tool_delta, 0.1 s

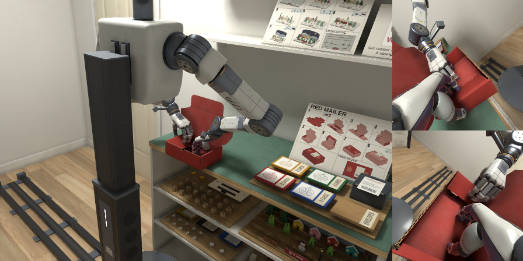R 51 712 1338, 0 100 1, -72 -1 70, 62, tips 15 9 125, 21 85 126, 4 86 126, -12 86 122, -28 88 109. L -56 675 1434, 5 100 -4, -72 6 69, 41, tips 15 -21 124, 21 -75 125, 4 -78 125, -12 -71 122, -28 -73 109. Base. Camera 1590, 1 40 92, 100 -4 0

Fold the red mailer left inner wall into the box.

R502497514501501500485t501509500i500501500m500501501r500500500l500500500 L498504514494501503496t500495499i500501500m500501500r500503500l501501500 B500500500
